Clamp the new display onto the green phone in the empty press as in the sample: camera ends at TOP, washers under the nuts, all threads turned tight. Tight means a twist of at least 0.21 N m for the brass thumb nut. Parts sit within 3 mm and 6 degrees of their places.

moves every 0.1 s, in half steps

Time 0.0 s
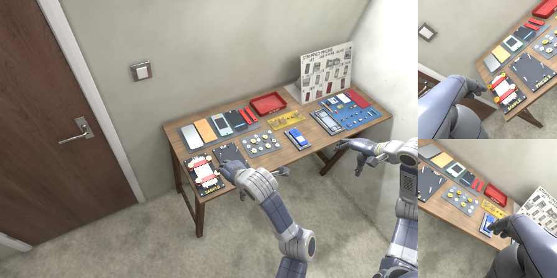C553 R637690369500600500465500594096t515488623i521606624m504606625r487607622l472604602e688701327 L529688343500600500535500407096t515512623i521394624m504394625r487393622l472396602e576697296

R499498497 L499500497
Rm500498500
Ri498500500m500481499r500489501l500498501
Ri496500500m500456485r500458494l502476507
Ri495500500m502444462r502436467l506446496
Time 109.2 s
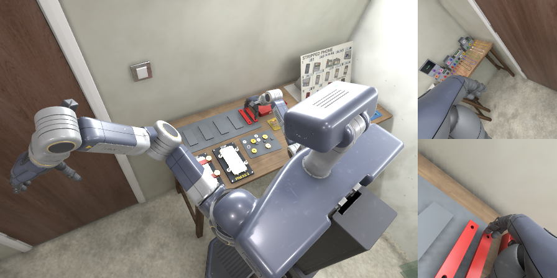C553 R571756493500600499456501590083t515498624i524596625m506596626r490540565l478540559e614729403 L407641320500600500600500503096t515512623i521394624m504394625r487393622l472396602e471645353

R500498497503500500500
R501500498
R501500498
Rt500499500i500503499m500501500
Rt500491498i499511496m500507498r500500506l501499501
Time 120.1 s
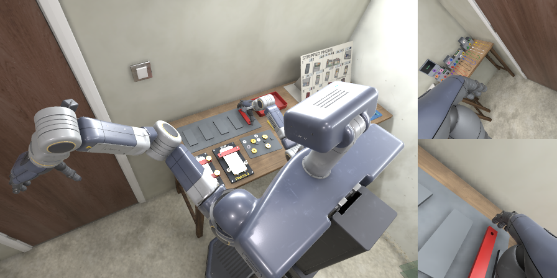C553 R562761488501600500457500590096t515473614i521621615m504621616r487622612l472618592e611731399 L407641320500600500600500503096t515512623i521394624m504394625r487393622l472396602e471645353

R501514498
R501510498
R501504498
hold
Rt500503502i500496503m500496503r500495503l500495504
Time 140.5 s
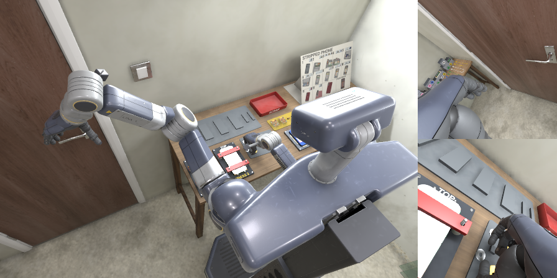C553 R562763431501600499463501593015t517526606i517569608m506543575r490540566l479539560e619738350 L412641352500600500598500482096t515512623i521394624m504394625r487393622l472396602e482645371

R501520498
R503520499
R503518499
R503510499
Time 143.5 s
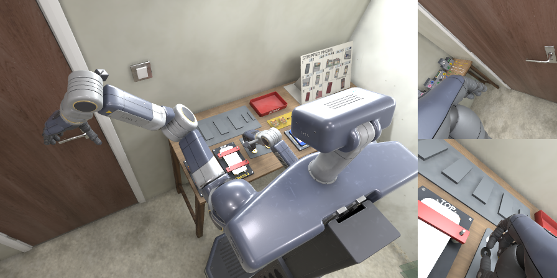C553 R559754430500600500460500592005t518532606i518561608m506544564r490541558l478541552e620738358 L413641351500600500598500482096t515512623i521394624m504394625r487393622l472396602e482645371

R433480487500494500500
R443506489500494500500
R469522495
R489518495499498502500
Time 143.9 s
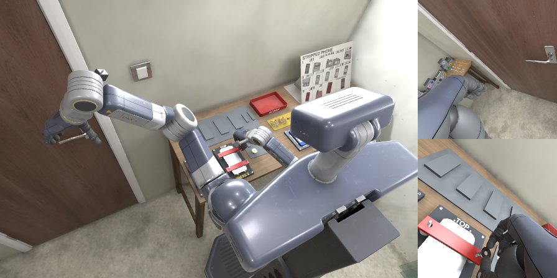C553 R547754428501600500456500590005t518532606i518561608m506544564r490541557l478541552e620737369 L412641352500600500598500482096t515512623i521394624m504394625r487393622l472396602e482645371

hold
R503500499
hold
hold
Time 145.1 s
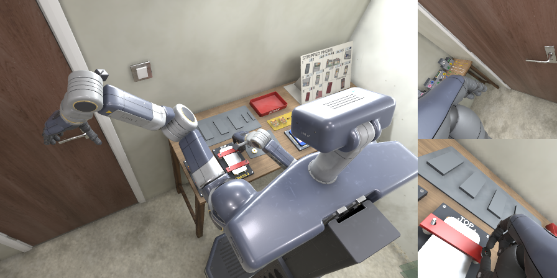C553 R547758428500600500456500590005t518532606i518561608m506544564r490541557l478541552e620738366 L413641351500600500598500482096t515512623i521394624m504394625r487393622l472396602e482645371

R503510499
hold
hold
hold
Rt500503499i501496498r500501500
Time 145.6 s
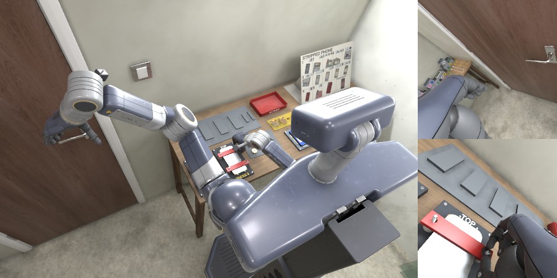C553 R547759428500600500456500590005t518532606i518561608m506544564r490541557l478541552e620738364 L412641352500600500598500482096t515512623i521394624m504394625r487393622l472396602e482645371

Rt500501500i500499500
Rt500499500i500501500r500499500
Rt500497500i500503500r500499500
Rt500496500i500504500
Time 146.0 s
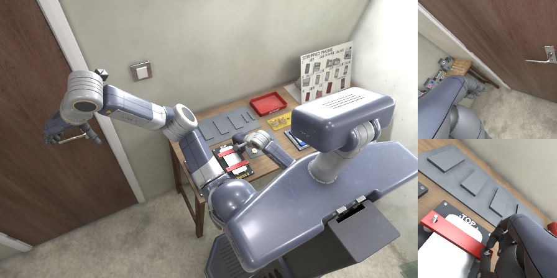C553 R547759428500600500456500590008t518530606i518562608m506544564r490541558l478541552e620738364 L412641352500600500598500482096t515512623i521394624m504394625r487393622l472396602e482645371

Rt500496500i499505500m500500502r500500502l500500502
Rm500499506r500499504l500500503
Rm500499507
Rt500498500i500503499m500500506l500500503
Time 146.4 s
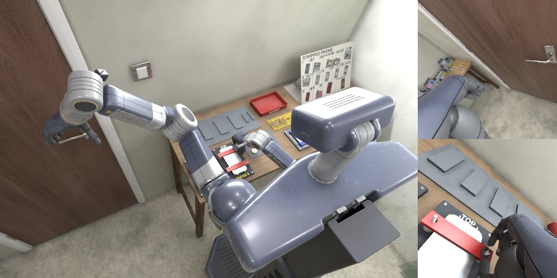C553 R547759428500600500456500590012t518527606i517567608m506543570r490540561l478541555e620738364 L412641352500600500598500482096t515512623i521394624m504394625r487393622l472396602e482645371

R501496498t499498500m500500504r500500502l501498503
R504492502m500500503r500500502l501498503
R514486513500504500500l501499503
R525484527500512500500r500500502
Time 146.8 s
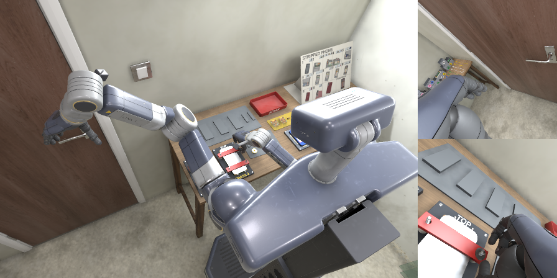C553 R548757430500600500458500591016t517525606i517569607m506543574r491540563l479539559e620738366 L412641352500600500598500482096t515512623i521394624m504394625r487393622l472396602e482645371

R531488537500524500500r500500502l500500501
R538496542500532500500
R539502545500536500500r500500502
R538508542500536500500
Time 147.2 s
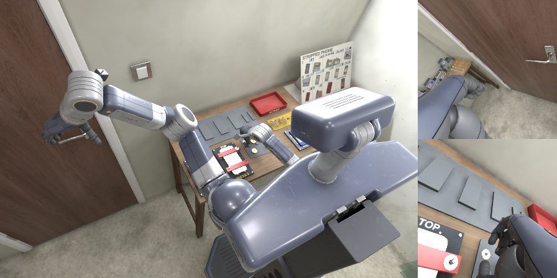C553 R556757440500600500481500598016t517525606i517569607m506543574r491540566l479539559e620737370 L413641352500600500598500482096t515512623i521394624m504394625r487393622l472396602e482645371

R531516532500532500500
R523522522500528500500
R511516510
R504504502500504500500
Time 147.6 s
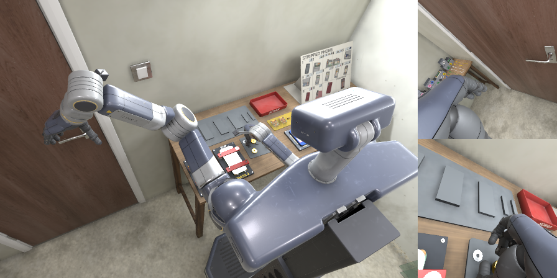C553 R560761444500600500497500600016t517525606i517569607m506543574r491540566l479539559e619737371 L413641352500600500598500482096t515512623i521394624m504394625r487393622l472396602e482645371

R503500499
hold
hold
R501508498
R500516500503500499500
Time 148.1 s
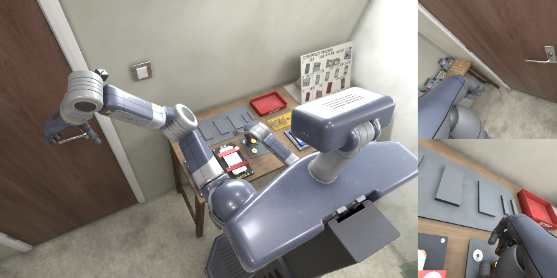C553 R560762444500600500497500600016t517525606i517569607m506543574r491540566l479539559e619737371 L413641352500600500598500482096t515512623i521394624m504394625r487393622l472396602e482645371

R500520500
R501522498500500500500
R503520499
R503516499
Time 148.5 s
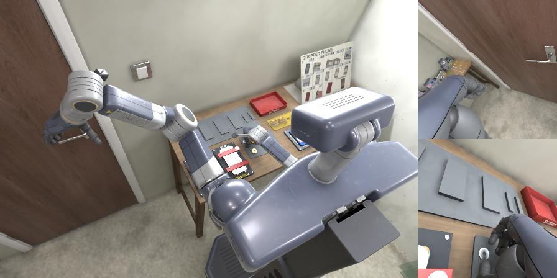C553 R560766444500600500498500600016t517525606i517569607m506543574r491540566l479539559e619737369 L412641352500600500598500482096t515512623i521394624m504394625r487393622l472396602e482645371

R503510499
R503504499
Ri500500501
hold
R501502498t501504500i500497501
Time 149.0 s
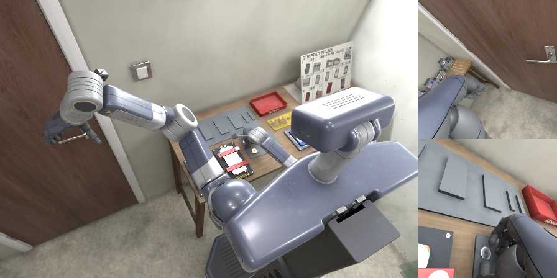C553 R560768444500600500498500600015t517525606i517568607m506543574r491540566l479539559e619737369 L412641352500600500598500482096t515512623i521394624m504394625r487393622l472396602e482645371

Rt500505500i500496500
Ri500495500
R502502496t500503500i500495500
hold
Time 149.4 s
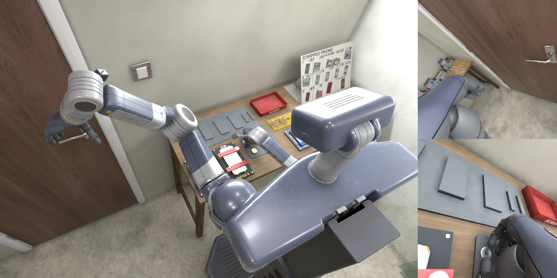C553 R560768444500600501498499600008t517530606i518564607m506543574r491540566l479539559e619737369 L413641352500600500598500482096t515512623i521394624m504394625r487393622l472396602e482645371

Ri500496500
Rt500502500
hold
Rt500501500i500500501
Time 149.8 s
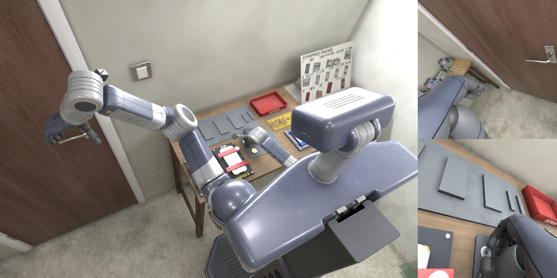C553 R560768444500600501498499600005t517532606i518562608m506543574r491540566l479539559e619737369 L413641352500600500598500482096t515512623i521394624m504394625r487393622l472396602e482645371

Rt500501499i500498499m500500499r499500499
Rt501502499i501496499m500500497r500500497l500500497
Rl501500497
Rt501503499m500500497r500500497
Ri500496499m500500497r500500497l501501498
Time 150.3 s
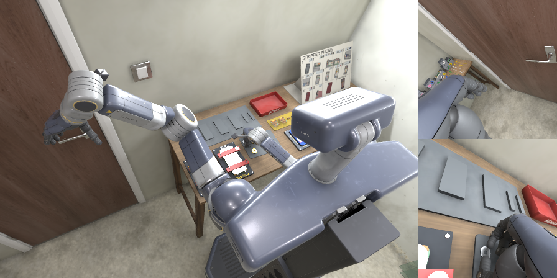C553 R560768444500600501498499600005t518532606i518561607m506543570r490540563l479539556e619737369 L413641352500600500598500482096t515512623i521394624m504394625r487393622l472396602e482645371

Rm500500497l500500498
Rm500500497r500500497l500500498
R502494496t500504498m500500497r500500497l500500498
R500486496
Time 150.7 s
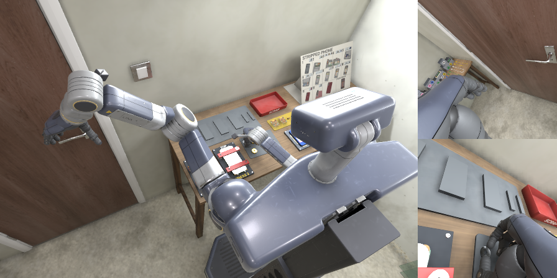C553 R560767444500600500498500600005t518532606i518561608m506543567r490540560l479540554e619737369 L413641352500600500598500482096t515512623i521394624m504394625r487393622l472396602e482645371

R497472496500496500500e504496520
R493462492500492500500t499502499m500501499r499502499l500501499
R478450481500486500500m500501500r499502500l500501500
R459446465500480500500m500501501l500500501
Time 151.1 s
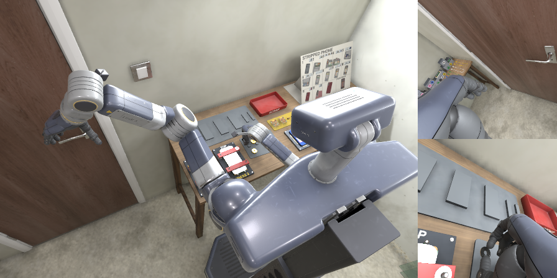C553 R557759442500600500492500600006t518532606i518561608m506544566r490541558l479541553e619737373 L413641352500600500598500482096t515512623i521394624m504394625r487393622l472396602e482645371

R441458452500478500500m500500502r500500501
R430476443500476500500r500500501
R427488439499474502500
R427496439499476502500
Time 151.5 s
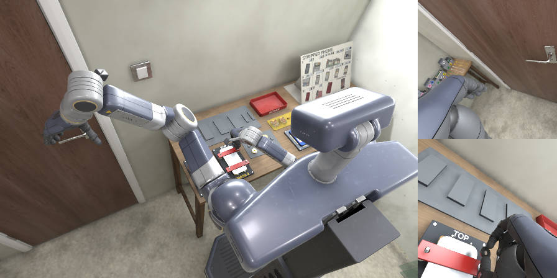C553 R540753429500600500471500596006t518532606i518561608m506544567r490541560l478540554e616735378 L412641352500600500598500482096t515512623i521394624m504394625r487393622l472396602e482645371

R429500440500476500500
R435504445500478500500e476488528
R449508458499482502500
R466508473499488502500
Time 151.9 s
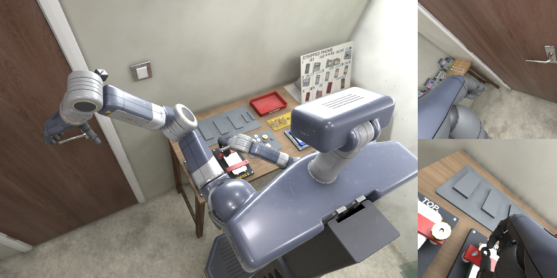C553 R527754419500600500458500591006t518532606i518561608m506544567r490541560l478540554e611733383 L412641352500600500598500482096t515512623i521394624m504394625r487393622l472396602e482645371

R485506484
hold
hold
hold
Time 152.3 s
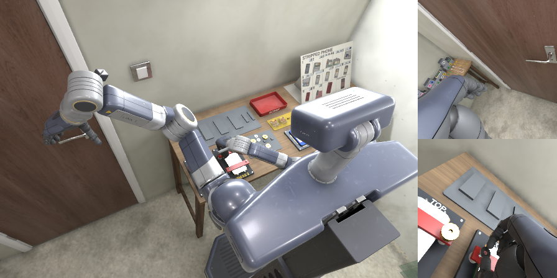C553 R525755417500600500456500590006t518532606i518561608m506544567r490541560l478540554e610733383 L412641352500600500598500482096t515512623i521394624m504394625r487393622l472396602e482645371

hold
hold
hold
R504498500
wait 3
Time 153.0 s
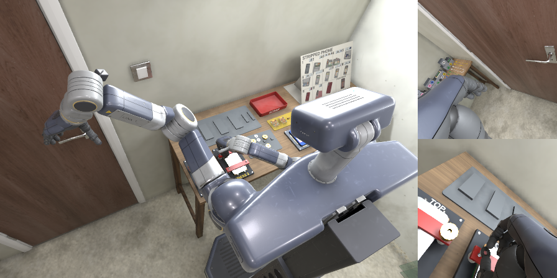C553 R525755417500600500456500590006t518532606i518561608m506544567r490541560l478540554e610733383 L412641352500600500598500482096t515512623i521394624m504394625r487393622l472396602e482645371

R501502498504498502500
R501504498506498501500
R503506499
R503510499
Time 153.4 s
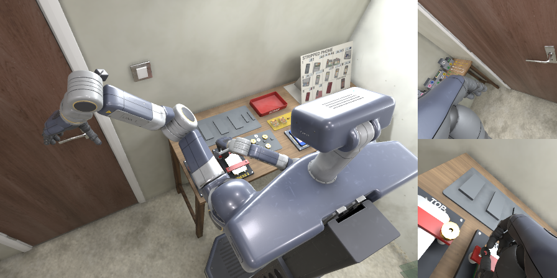C553 R525756417500600503455498589006t518532606i518561608m506544567r490541560l478540554e611733382 L412641352500600500598500482096t515512623i521394624m504394625r487393622l472396602e482645371

R503514499
R503516499
R503514499
R503508499
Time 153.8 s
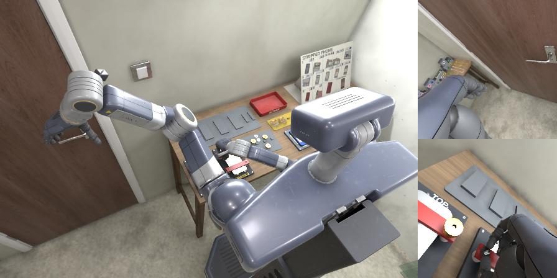C553 R525759417500600503455498589006t518532606i518561608m506544567r490541560l478540554e611734381 L412641352500600500598500482096t515512623i521394624m504394625r487393622l472396602e482645371

hold
R503500499
hold
hold
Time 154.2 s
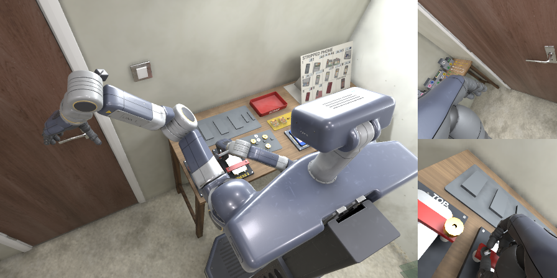C553 R525760417500600503455498589006t518532606i518561608m506544567r490541560l478540554e612734380 L412641352500600500598500482096t515512623i521394624m504394625r487393622l472396602e482645371

Rt500501500i501498499
Rt500501500i500500501
Rt500498500i500502500
Rt500496501i499503500
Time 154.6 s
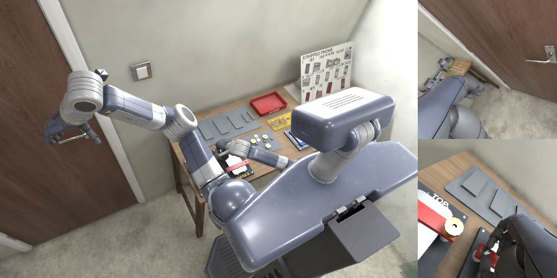C553 R525760417500600503455498589007t518531607i518562608m506544567r490541560l478540554e612734380 L412641352500600500598500482096t515512623i521394624m504394625r487393622l472396602e482645371

Rt500495500i499505500
Rt500497500
Ri500503500m500500501r500500501l500500501
Rm500500504r500499503l500500502
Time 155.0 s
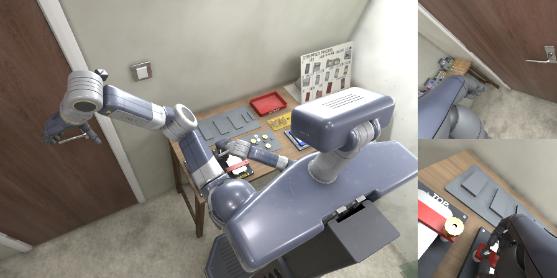C553 R525760417500600503455498589013t518527607i517566608m506544568r490541560l478540555e612734380 L412641352500600500598500482096t515512623i521394624m504394625r487393622l472396602e482645371

R503496499t500498500i500502500m500500505r500499505l500500503
R503494499m500500505
R509486504500498500500r500500502
R519478511499492502500r500500502l500500501
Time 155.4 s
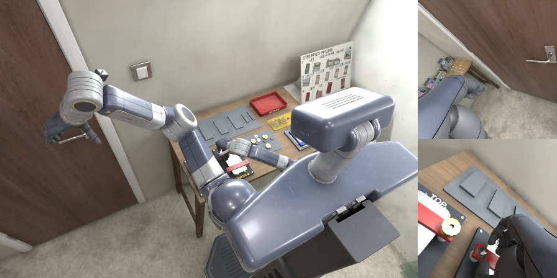C553 R526758418500600503454498589015t518526607i517568608m506544573r490540565l478540557e612734381 L412641352500600500598500482096t515512623i521394624m504394625r487393622l472396602e482645371

R536476523499478502500m500500501l500500501
R555482539500460500500
R568488549500448500500l501500501
R573494552500442500500e540502485
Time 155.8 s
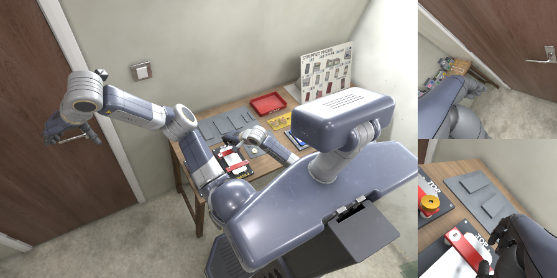C553 R538754427499600501429498570015t518526607i517568608m506544574r490540566l478540558e619736375 L413641351500600500598500482096t515512623i521394624m504394625r487393622l472396602e482645371

R573496552500440500500
R574498554500442500500l500499501
R572500553498442499500
R571500551499440497500
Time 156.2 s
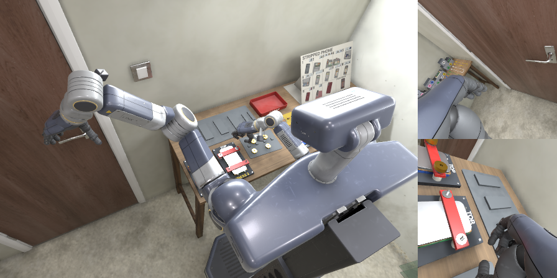C553 R554754439499600500405499532015t518526607i517568608m506544574r490540566l478539559e627734379 L412641352500600500598500482096t515512623i521394624m504394625r487393622l472396602e482645371

R571500551501440498500
R572500549500442500500
R570504548500442500500
R568512549500442500500
